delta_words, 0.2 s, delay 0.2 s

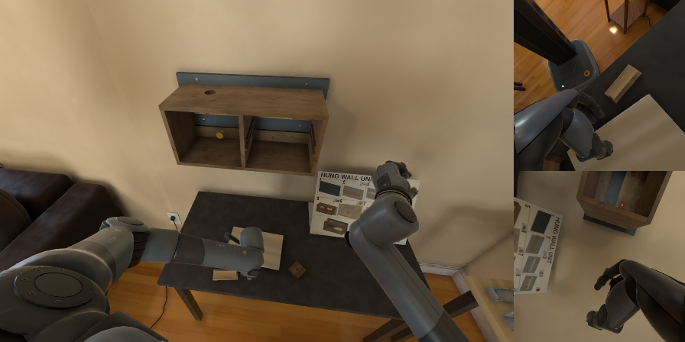R 384 387 394, 89 32 31, -27 -17 95, 24, tips 17 18 123, 26 74 125, 6 44 75, -13 40 66. L -25 819 393, 12 78 61, 15 -62 77, 45, tips 17 -16 124, 26 -77 124, 6 -78 125, -13 -40 67. Base. Head 23 42. Camera 884, 0 66 75, 100 0 0

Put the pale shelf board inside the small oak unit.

R right 1 down 1 away 1 tipaway 0t500500500i500500500m500500499r500500500 L right 3 down 28 away 16 tipnear 12 cw 1 tipleft 3 close 1t500499500i500501500m500500500r500500500 B500500500
